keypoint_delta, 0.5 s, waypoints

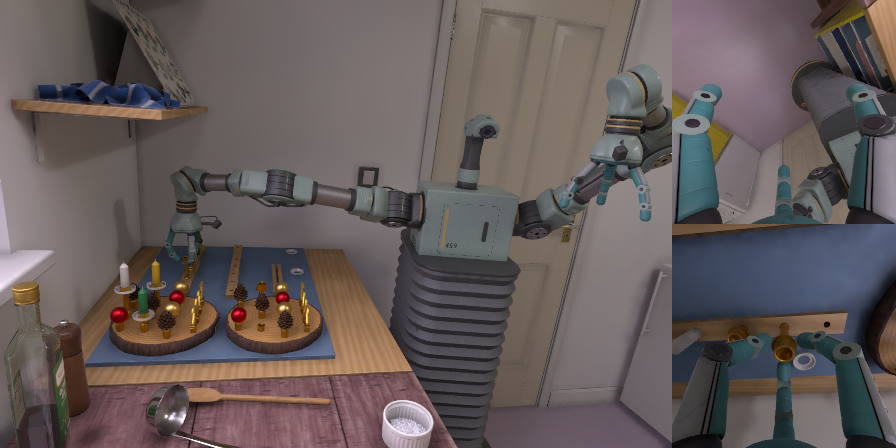R -422 473 1184, -2 100 0, -40 -1 -92, 35, tips 0 -25 147, 22 13 147, -22 12 147. L 586 150 859, 0 100 0, -100 0 1, 142, tips 0 82 147, 71 -41 147, -71 -41 147. Base. Camera 568, 2 27 96, 100 -8 0

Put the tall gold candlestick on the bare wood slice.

R500500501488500473511500523t500507500i495497500m509495500 L500500500 B500500500
